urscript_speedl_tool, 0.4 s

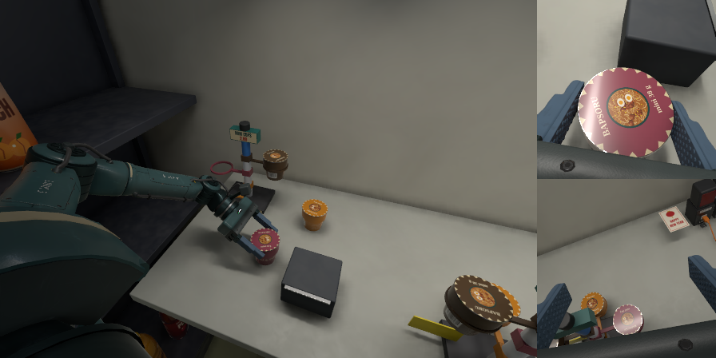R 542 136 75, 42 57 71, 86 0 -51, 110. L -6 515 428, 75 56 -35, -42 0 -91, 77. Base. Head 35 36. Camera 1432, 0 59 81, 100 0 0

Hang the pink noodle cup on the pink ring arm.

speedl(in_tool([0.000, 0.000, 0.000, 0.00, 0.00, 0.00]), a=5) # right
rq_move(0) # right
speedl(in_tool([0.015, 0.000, -0.010, 0.00, 0.00, 0.00]), a=5) # left
rq_move(88) # left
set_base([0.000, 0.000, 0.000])
set_head([0.00, 0.00])
